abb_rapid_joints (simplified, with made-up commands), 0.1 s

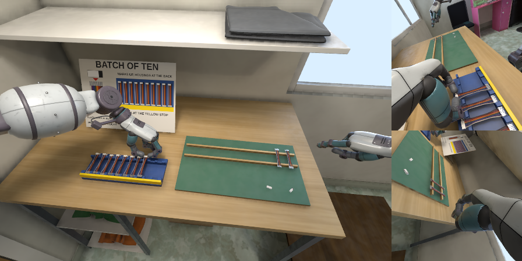R joints 52 93 -55 107 127 -17 -80, 616 -532 90, 41 -10 -91, 57 80 17, 0, tips 44 96 117, 40 136 150, 8 49 80. L joints 101 50 -99 90 122 -61 -61, 645 190 32, -23 2 -97, 2 100 1, 3, tips 24 -40 133, 27 -73 135, 9 -56 78. Torso joints 469. Base. Head 0 46. Camera 203 0 631, 70 0 -72, 0 -100 0
T_ROB_R: MoveAbsJ [52.2,92.8,-54.6,106.6,126.9,-17.5,-79.6], v10, fine, tool0;
T_ROB_R: g_MoveTo 0.0;
T_ROB_R: Set_thumb [44.5,95.8,117.1];
T_ROB_R: Set_index [39.9,135.7,149.9];
T_ROB_R: Set_middle [7.7,49.4,80.4];
T_ROB_L: MoveAbsJ [101.3,50.0,-99.1,90.2,121.7,-60.7,-61.2], v10, fine, tool0;
T_ROB_L: g_MoveTo 3.3;
T_ROB_L: Set_thumb [24.3,-40.5,133.0];
T_ROB_L: Set_index [26.9,-72.6,135.4];
T_ROB_L: Set_middle [8.9,-55.7,78.2];
Set_torso [469.0];
Set_base [0.0,0.0,0.0];
Set_head [-0.1,45.7];

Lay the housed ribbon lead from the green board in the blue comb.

T_ROB_R: Set_thumb [44.5,96.3,117.6];
T_ROB_R: Set_index [39.8,135.7,149.9];
T_ROB_R: Set_middle [7.7,49.4,80.3];
T_ROB_L: MoveAbsJ [101.0,49.7,-99.0,89.7,122.0,-61.0,-61.3], v20, fine, tool0;
T_ROB_L: g_MoveTo 0.0;
T_ROB_L: Set_thumb [25.2,-46.2,130.6];
T_ROB_L: Set_index [27.9,-67.6,133.1];
T_ROB_L: Set_middle [8.9,-55.7,78.1];
Set_base [0.1,0.0,0.0];
